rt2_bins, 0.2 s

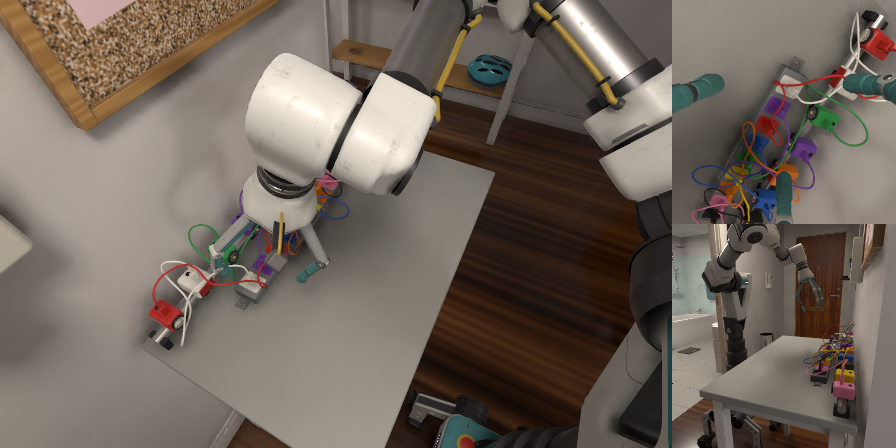R 529 -9 225, 34 0 -94, 94 -1 34, 109, tips 0 -61 200, 53 30 200, -52 30 199. Base. Camera 277 201 681, 32 -53 -79, -88 -47 -4

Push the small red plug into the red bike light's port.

1 128 128 128 128 128 128 96 128 128 128 128 128 128 128 128 128 128 128 128
